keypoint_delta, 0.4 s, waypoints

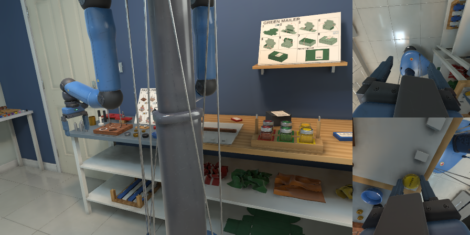R -64 452 1356, 0 100 -1, 9 -1 -100, 46. L -522 339 1161, 0 100 0, 63 0 78, 94. Base. Camera 1284, -2 26 97, 100 7 0

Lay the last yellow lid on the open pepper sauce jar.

R617414528497499495502499505 L500500500 B500500500
